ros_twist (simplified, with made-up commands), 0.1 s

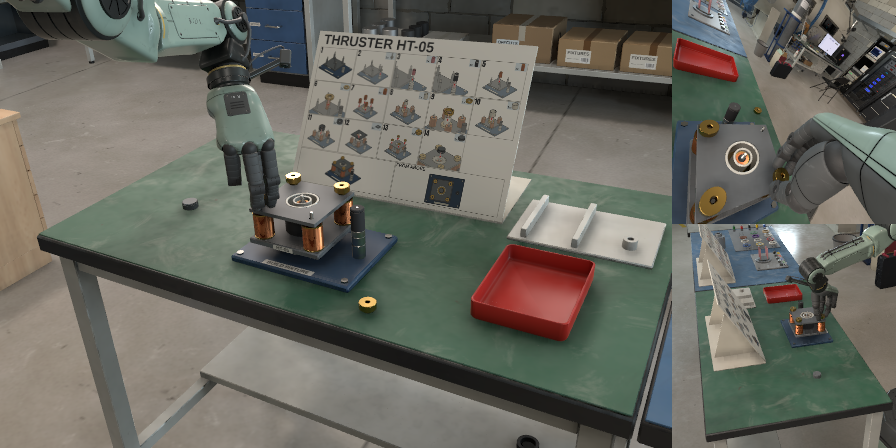R 593 185 112, 1 0 -100, -50 -86 0, 17, tips 21 38 149, 31 72 150, 8 75 150, -13 51 68. Base. Camera 18 -589 565, 60 64 -47, 71 -71 -5

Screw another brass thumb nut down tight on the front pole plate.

twist: {linear: {x: 0.000, y: 0.003, z: 0.002}, angular: {x: 0.00, y: -0.02, z: 0.53}}
gripper: {position: 0.018}
thumb: {thumb_x: 0.000, thumb_y: 0.000, thumb_z: 0.000}
index: {index_x: 0.000, index_y: 0.000, index_z: 0.000}
middle: {middle_x: 0.000, middle_y: 0.000, middle_z: 0.000}
ring: {ring_x: 0.000, ring_y: 0.000, ring_z: 0.000}
cmd_vel: {linear: {x: 0.000, y: 0.000}, angular: {z: 0.00}}
